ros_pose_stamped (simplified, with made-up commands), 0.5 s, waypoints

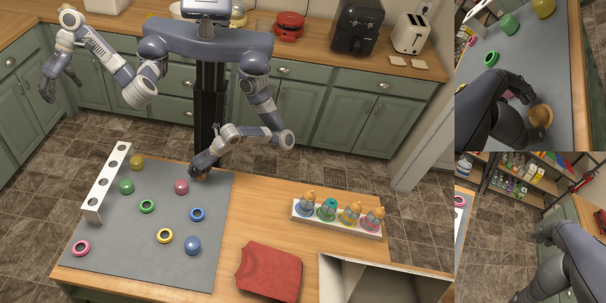R 400 -415 405, 0 0 -100, 91 -42 0, 96, tips 15 -12 123, 21 106 124, 4 106 125, -13 107 122, -28 104 102. L 352 55 39, 0 0 -100, -49 87 0, 42, tips 15 -18 124, 24 -75 125, 6 -75 125, -10 -41 66, -21 -39 59. Base. Camera 1206 244 1113, -68 -7 -73, -17 98 7
right_pose: {position: {x: 0.3996, y: -0.4145, z: 0.4047}, orientation: {x: -0.844, y: -0.536, z: -0.002, w: 0.001}}
right_gripper: {position: 0.0960}
right_thumb: {thumb_x: 0.0150, thumb_y: -0.0120, thumb_z: 0.1231}
right_index: {index_x: 0.0211, index_y: 0.1057, index_z: 0.1242}
right_middle: {middle_x: 0.0040, middle_y: 0.1063, middle_z: 0.1253}
right_ring: {ring_x: -0.0125, ring_y: 0.1067, ring_z: 0.1216}
right_little: {little_x: -0.0281, little_y: 0.1044, little_z: 0.1022}
left_pose: {position: {x: 0.3518, y: 0.0552, z: 0.0391}, orientation: {x: 0.253, y: -0.967, z: -0.001, w: 0.001}}
left_gripper: {position: 0.0422}
left_thumb: {thumb_x: 0.0154, thumb_y: -0.0179, thumb_z: 0.1241}
left_index: {index_x: 0.0235, index_y: -0.0752, index_z: 0.1253}
left_middle: {middle_x: 0.0064, middle_y: -0.0751, middle_z: 0.1252}
left_ring: {ring_x: -0.0098, ring_y: -0.0406, ring_z: 0.0660}
left_little: {little_x: -0.0211, little_y: -0.0394, little_z: 0.0593}
base: {forward: 0.0000, left: 0.0000, turn_left: 0.000}

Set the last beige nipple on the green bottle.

right_pose: {position: {x: 0.3999, y: -0.4147, z: 0.4046}, orientation: {x: -0.844, y: -0.536, z: -0.002, w: 0.001}}
left_pose: {position: {x: 0.3518, y: 0.0553, z: 0.0234}, orientation: {x: 0.253, y: -0.967, z: -0.001, w: 0.000}}
left_gripper: {position: 0.0278}
left_thumb: {thumb_x: 0.0155, thumb_y: -0.0241, thumb_z: 0.1241}
left_index: {index_x: 0.0235, index_y: -0.0664, index_z: 0.1253}
left_middle: {middle_x: 0.0064, middle_y: -0.0677, middle_z: 0.1253}
left_ring: {ring_x: -0.0099, ring_y: -0.0406, ring_z: 0.0648}
left_little: {little_x: -0.0216, little_y: -0.0395, little_z: 0.0589}
base: {forward: 0.0000, left: -0.0001, turn_left: 0.000}
